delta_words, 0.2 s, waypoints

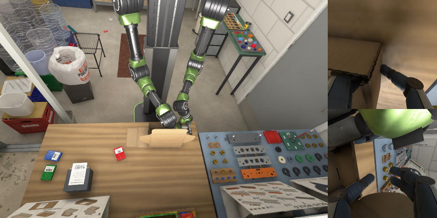R 268 935 442, 84 54 0, 53 -84 11, 30, tips 0 -24 145, 12 23 146, -12 23 147. L 250 1021 504, -10 94 -32, 99 11 1, 3, tips 0 2 142, 12 -18 144, -12 -18 145. Base. Camera 1853, 10 82 56, 99 -12 0

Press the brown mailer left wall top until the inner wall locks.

R right 3 down 3 tipaway 0 open 1t500500500i500500500m500500500 L right 0 tipaway 0 close 3t500482490i500516493m500524487 B500500500
